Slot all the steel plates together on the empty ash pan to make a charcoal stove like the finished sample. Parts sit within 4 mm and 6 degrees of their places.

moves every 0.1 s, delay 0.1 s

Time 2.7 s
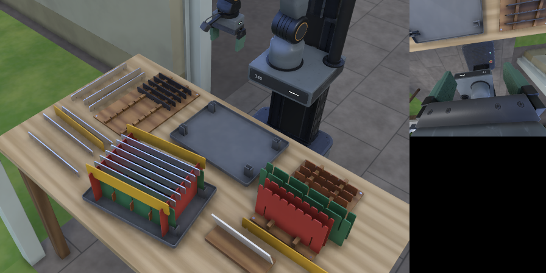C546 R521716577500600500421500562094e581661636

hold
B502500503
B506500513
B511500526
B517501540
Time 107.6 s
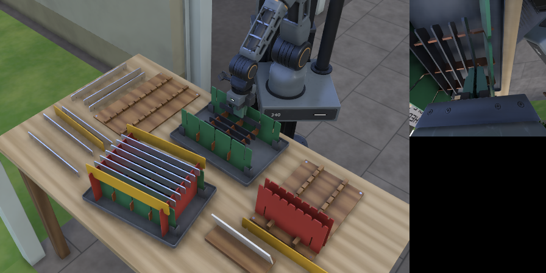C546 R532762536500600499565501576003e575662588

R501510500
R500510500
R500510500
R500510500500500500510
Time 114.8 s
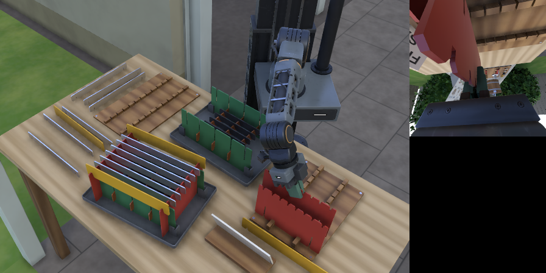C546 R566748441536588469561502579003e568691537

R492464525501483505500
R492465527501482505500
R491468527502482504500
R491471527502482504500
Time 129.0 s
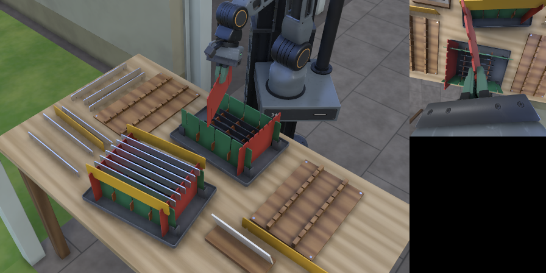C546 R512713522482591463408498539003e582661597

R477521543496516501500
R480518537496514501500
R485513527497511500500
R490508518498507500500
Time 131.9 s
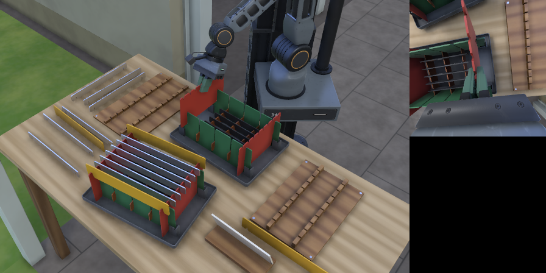C546 R499744545468587463424499565003e582661597

R501519501
R501514501
R501510501
R502508501
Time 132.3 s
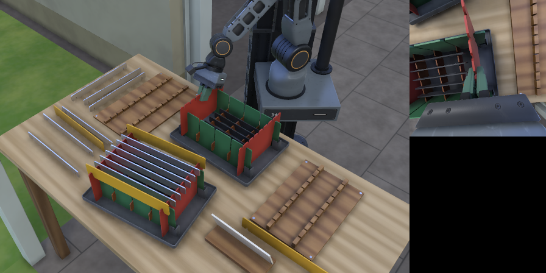C546 R499753545468587463424499565003e577661594

R501509501501500500512
R501506501
hold
hold
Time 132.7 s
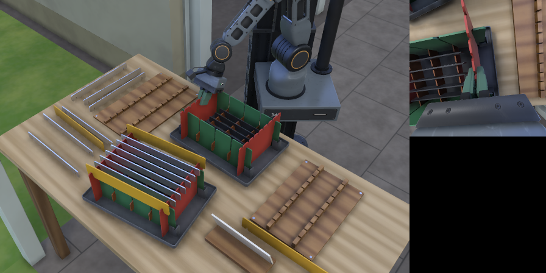C546 R499757545468587464424499565003e574661593

hold
R500501500
hold
hold
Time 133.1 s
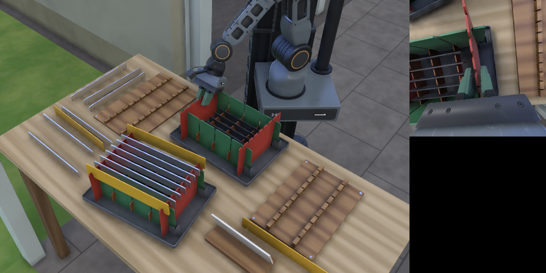C546 R499757545468587464424499565015e575661593

R500491500
R500480500
R498475502
R493476506500500499521
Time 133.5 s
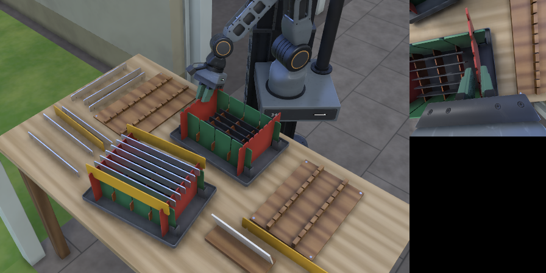C546 R499751545468587464424499565015e577661594

R483486517501500498500
R473497527502500498500
R466507534503500498500
R463512538503500497500
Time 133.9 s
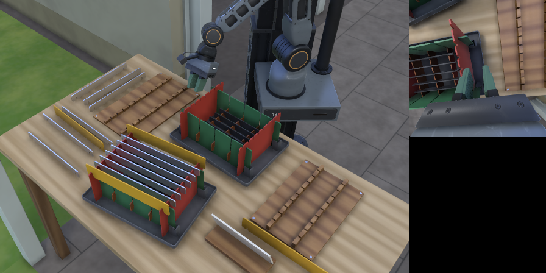C546 R491747554470589465424500565026e577661595

R462513539503500497500
R462514539504500497500
R462514539504500498500
R462514539503500498500
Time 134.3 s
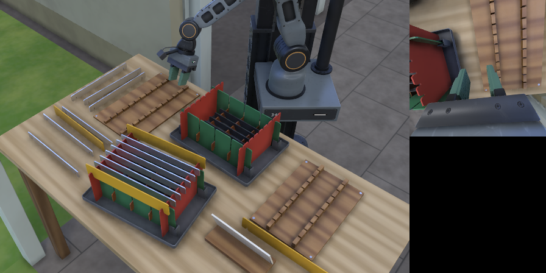C546 R475753571475592470424500564036e562664594

R462513539503501497500
R462513539504501497500
R462514539504500498500
R462514539504500498500
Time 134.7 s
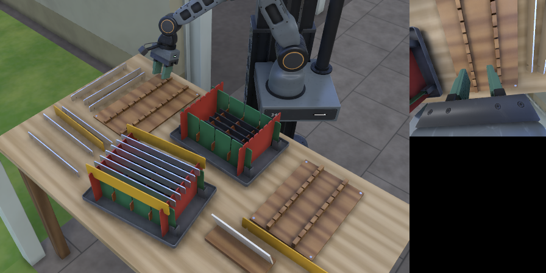C546 R458758588478594474424500565036e545670597

R462514539503500498500
R462513538503500498500
R465512535503500498500
R470510530503501498500
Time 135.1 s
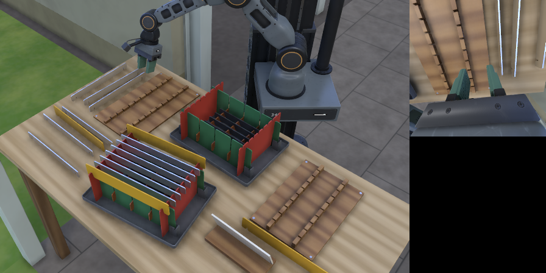C546 R442764605482596478424501565036e530681604

R478508522
R486505514502500499500
R493502507
hold
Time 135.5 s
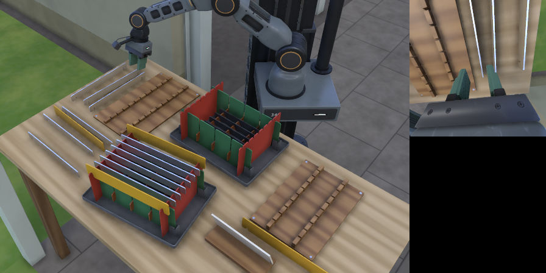C546 R434767613485597481424500565036e521692608

hold
hold
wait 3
R495502493500500500482
R488505486
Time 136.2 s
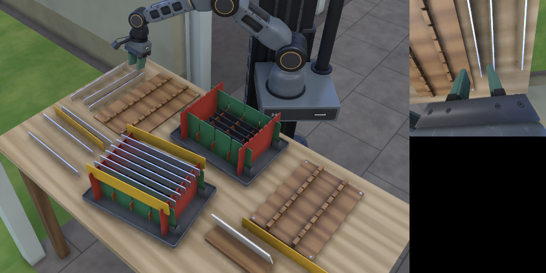C546 R434767613484597481424500565036e520692608

R480510477500500501500
R475514472
R475517472
R478519476
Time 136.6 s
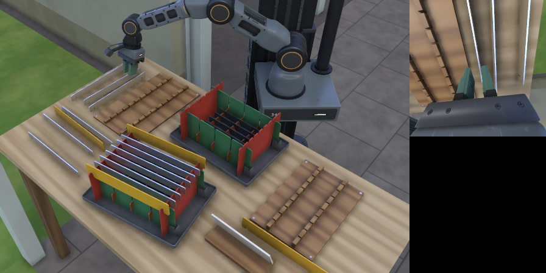C546 R426770605484597481424500565018e515700604

R487519484
R494519492
R498517498
R499515500
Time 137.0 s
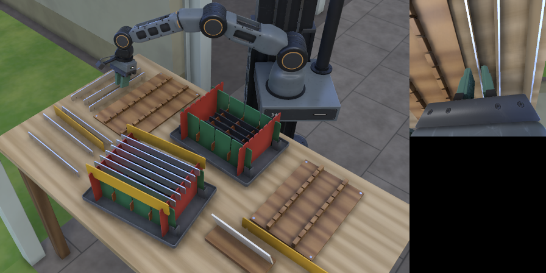C546 R420779597484597481424500565018e509710601

R500509500
hold
hold
R500500500500500500482
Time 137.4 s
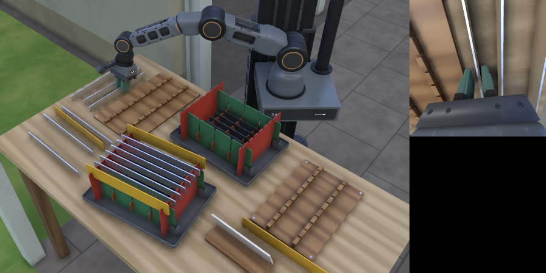C546 R419783597483597481424500565018e509712601

hold
hold
hold
hold
hold
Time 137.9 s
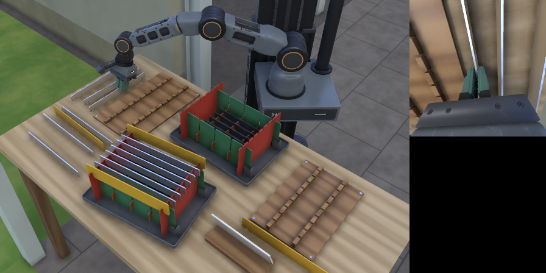C546 R419783597483597481424500565003e509712601

hold
hold
R501499500
R500494500
R500489500
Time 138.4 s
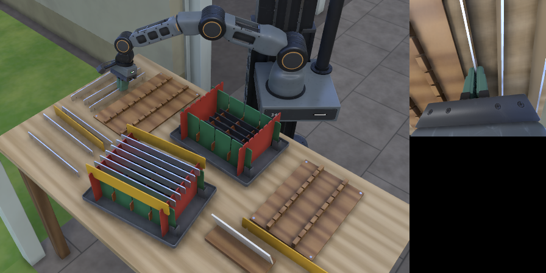C546 R419783597484597481424500565003e509712601

R500485500
R500484500
R500489500
hold
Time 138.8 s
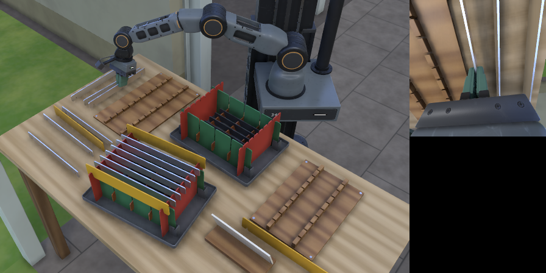C546 R419777597484597481424500565003e510710601

hold
R505492495500497501500
R512483490501494500500
R519472483502491500500
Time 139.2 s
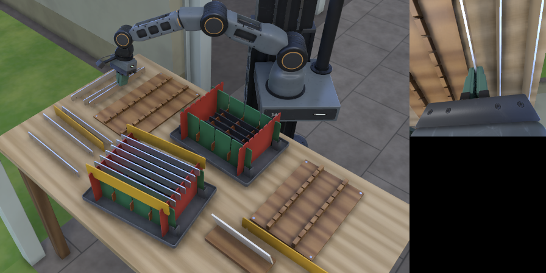C546 R421775596483597481422499563003e510708601

R525465477502488499500
R529460474502485499500
R531460472502484499500
R532463471502484499500
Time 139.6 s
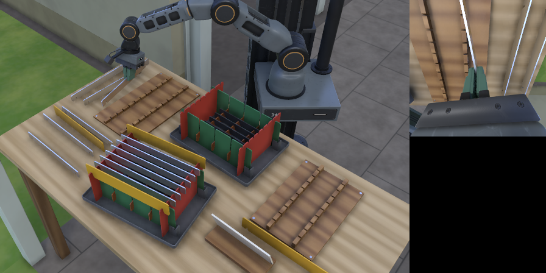C546 R432760586488598482412498547003e518693597

R534465469502483499500
R536468467501482499500
R537472466501481499500
R538478465501481498500
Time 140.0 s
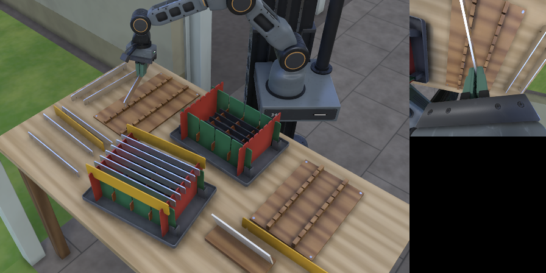C546 R446746573493598482403497523003e530681591

R539483465501481498500
R539489464500480499500
R539494464500480499500
R540498464500480498500
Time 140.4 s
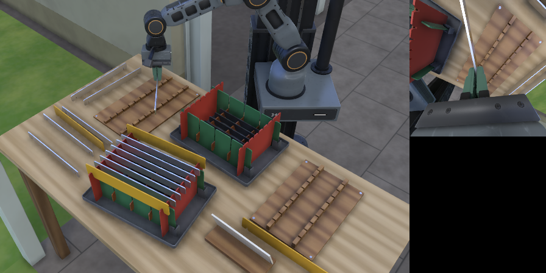C546 R463740558500598482400499494003e542673587

R540500465500480498500
R539501465499481499500
R538501464498481499500
R539502464498481498500
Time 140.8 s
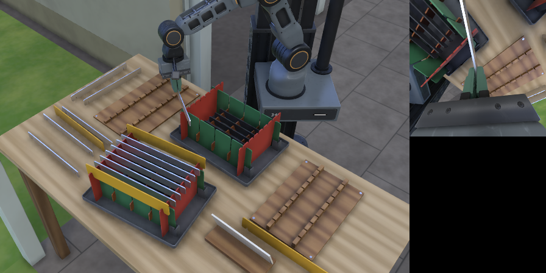C546 R480740542506598483406500466003e550669583

R539503465498481498500
R539503465498480498500
R538503465498481498500
R535504467497483499500
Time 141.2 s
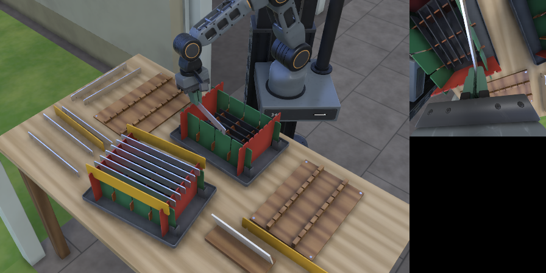C546 R497741527514598484420501440003e556667580

R531503472497485499500
R523502479498488499500
R514501486499492499500
R506500494
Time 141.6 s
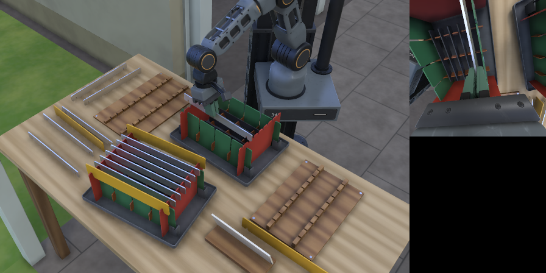C546 R508743516518597484434500425003e559667577

R502500499
hold
hold
R500499500
hold
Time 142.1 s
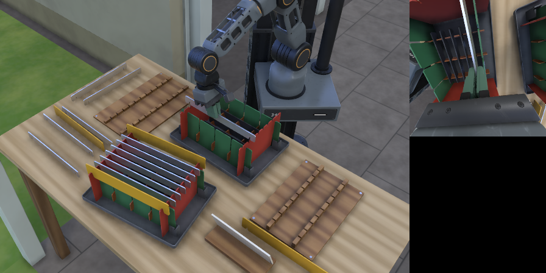C546 R509743515518597484435500424003e559667576

hold
R499502502499500500500
R498505503
R499507503
R500509501
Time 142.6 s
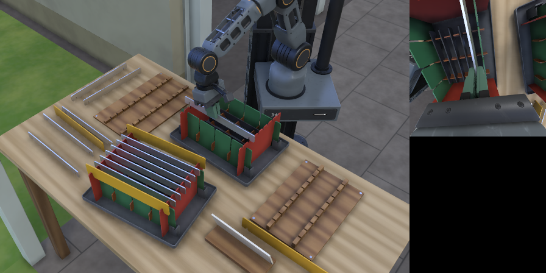C546 R509745516518597483435499424003e559667576

R500511500
R500512500
R500512500
R500510500500500500512
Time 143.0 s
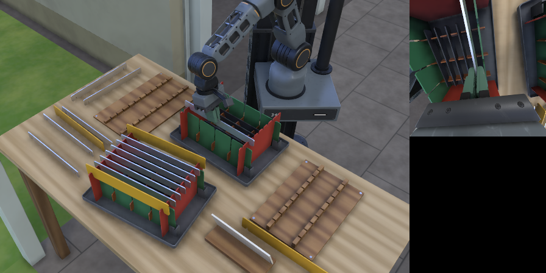C546 R509750516518597483435499424003e558668575

R500506500
R500502500
hold
hold
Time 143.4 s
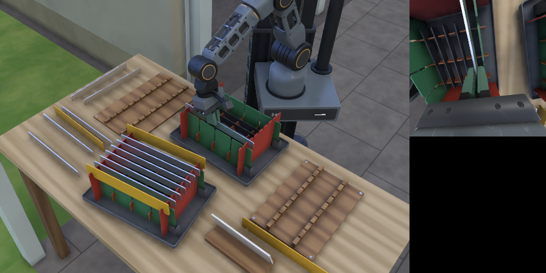C546 R509752516518597483435499424010e557668575

hold
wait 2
R500491500
R499483501500500500521
R493482509500504500500
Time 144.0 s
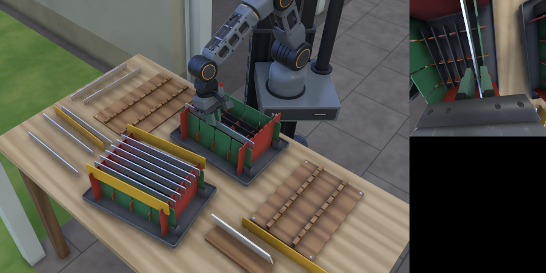C546 R509751516519597484435499424015e558668575

R486486519501508500500
R477491530502513501500
R471494538503517501500
R468497542503519501500
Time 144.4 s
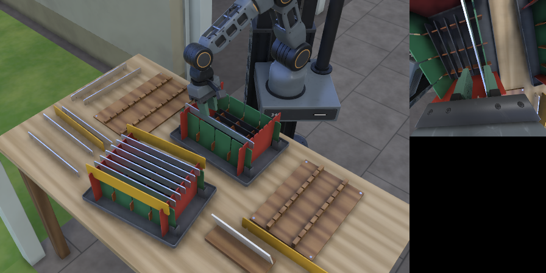C546 R503744524516597483427500432031e559667579

R467499543502519501500
R467500543502519501500
R467500543502519501500
R467500544502519501500
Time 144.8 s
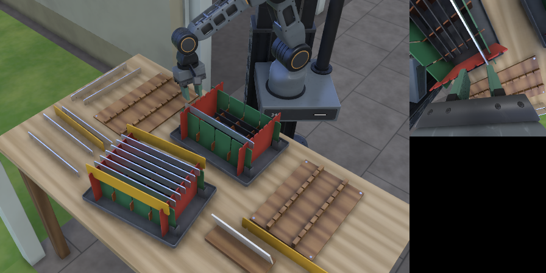C546 R489744542510598482411501455036e556666584

R468500544502519501500
R468500543501519501500
R467501543501519502500
R467503543501519502500
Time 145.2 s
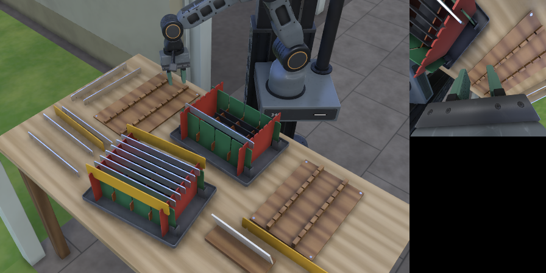C546 R475743561504598482402501482036e551668589

R467505543500519501500
R467507543500519501500
R468509543500519501500
R468512542499519501500
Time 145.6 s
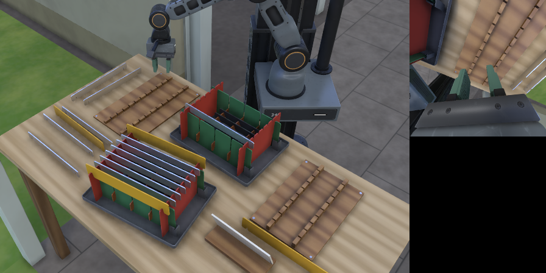C546 R461745580497598482401499510036e543671594

R468515542499519501500
R468519542499519501500
R469521541499518501500
R469523540498517501500
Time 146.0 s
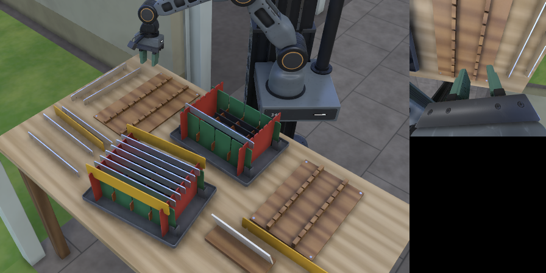C546 R448751598491598482407499538036e532679601

R470525539498517501500
R473525535498516501500
R477522530498514501500
R483516522499510501500
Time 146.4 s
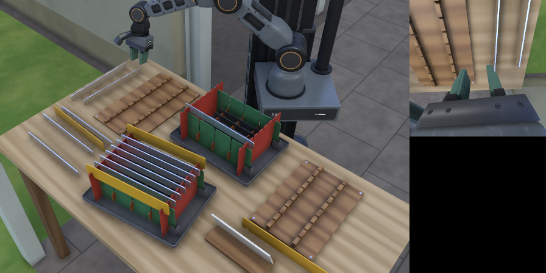C546 R435762615486597481420500560036e522691608

R489511514500506501500
R495505505500503501500
hold
hold
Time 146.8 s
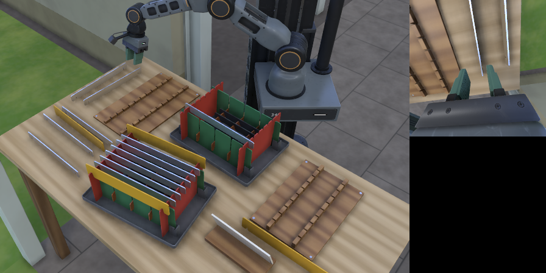C546 R430767622483597482427500568036e518697612

hold
R499500500
hold
R500500500
hold
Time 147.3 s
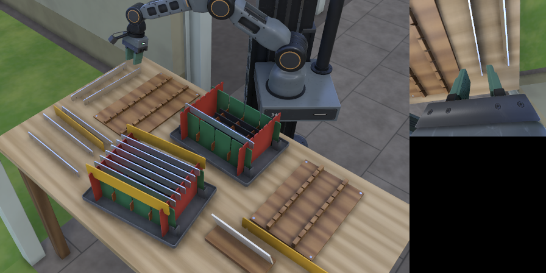C546 R430767622483597482427500568036e518697612

R499500499500500500482
R495502495
R489506489
R481511482500499500500
R476515477
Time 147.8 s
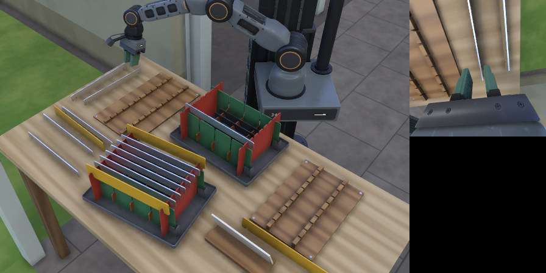C546 R426768619483597482427500568021e516700611

R477518478
R481519481
R488519489500500501500
R495518495
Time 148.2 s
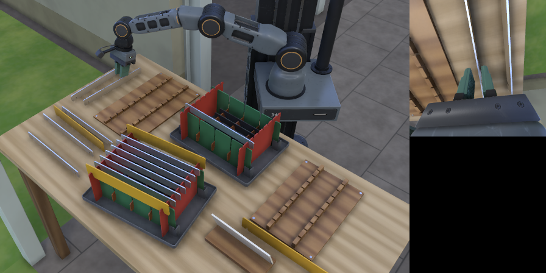C546 R417776610484597482426500567018e509713607

R499516499
R500514500
R500508500
hold
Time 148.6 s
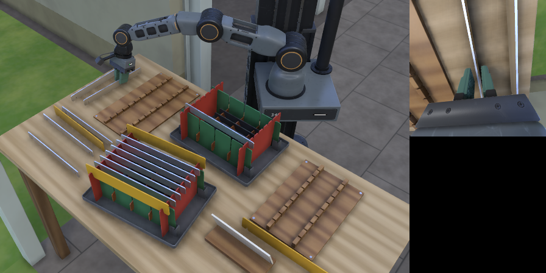C546 R417783610483597482426500567018e507718607

hold
R500500500500500500482
hold
hold
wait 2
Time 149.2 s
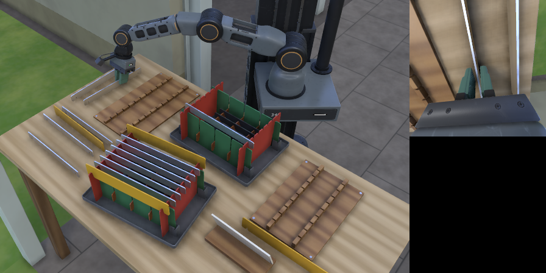C546 R417783610483597482426500567010e507718607

hold
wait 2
R500499500
R500494500
R500489500
